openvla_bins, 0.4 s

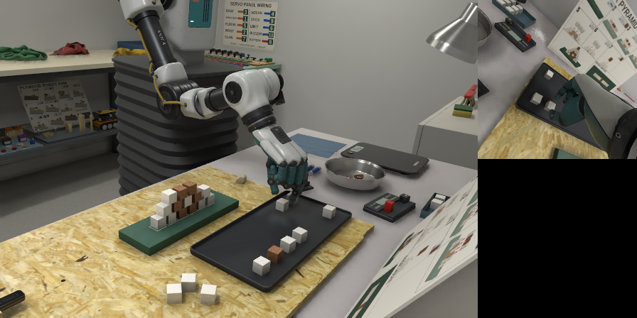R 93 67 822, -6 94 35, 79 26 -56, 14, tips 15 26 124, 15 67 126, 6 44 74, -10 40 66, -21 39 59. Base. Camera 399, 6 -94 -35

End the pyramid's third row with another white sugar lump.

127 141 132 128 128 128 38 128 128 128 128 128 128 128 128 128 128 128 128 128 128 128 128 128 128
